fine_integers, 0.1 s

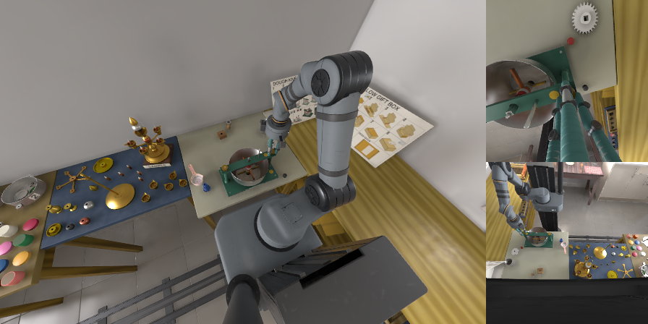R 395 -170 164, 0 0 -100, 45 -89 0, 27. Base. Head -22 58. Camera 4 143 822, 49 -20 -85, -37 -93 0
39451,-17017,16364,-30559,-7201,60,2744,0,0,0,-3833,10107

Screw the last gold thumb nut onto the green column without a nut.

39451,-17018,16364,-31376,817,50,1253,0,17,-1,-3812,10080
